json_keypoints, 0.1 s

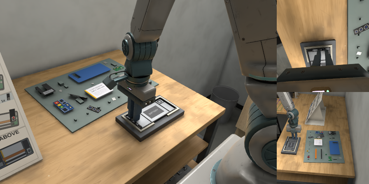R 411 10 35, 0 0 -100, 100 0 0, 13. Camera 33 378 479, 59 -58 -56, -67 -74 7
{"arm": {"points": [410.8, 10.3, 155.3, 395.0, 10.6, 35.3, 427.6, 10.4, 35.4]}}

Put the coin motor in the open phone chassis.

{"arm": {"points": [410.7, 9.4, 159.3, 390.4, 9.7, 39.2, 431.9, 9.5, 39.4]}}
